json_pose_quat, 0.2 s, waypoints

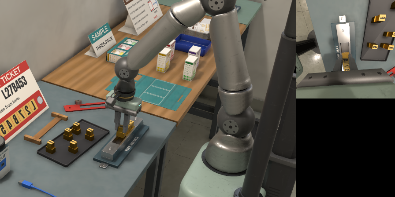R 400 50 82, 0 0 -100, 100 0 0, 18. Camera -136 1318 1006, 29 -81 -50, -92 -39 10
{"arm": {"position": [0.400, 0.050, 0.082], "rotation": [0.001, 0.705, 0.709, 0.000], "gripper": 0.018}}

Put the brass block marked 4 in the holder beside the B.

{"arm": {"position": [0.400, 0.050, 0.077], "gripper": 0.000}}
